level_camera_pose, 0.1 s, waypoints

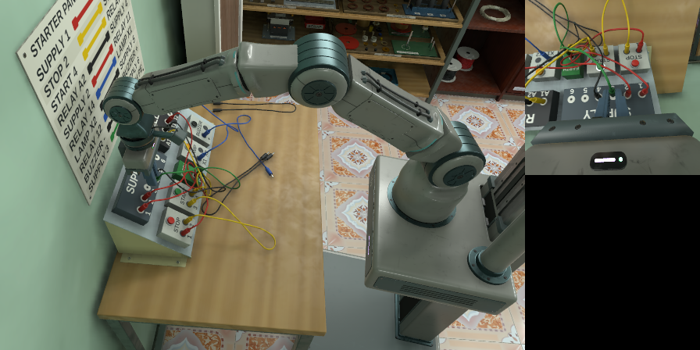R -210 720 577, 6 100 0, -6 0 -100, 10. Base. Camera 1692, 4 77 64, 100 -6 0
R448680394506600500494500400010 B500500500

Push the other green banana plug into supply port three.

R447681394505600500494500400000
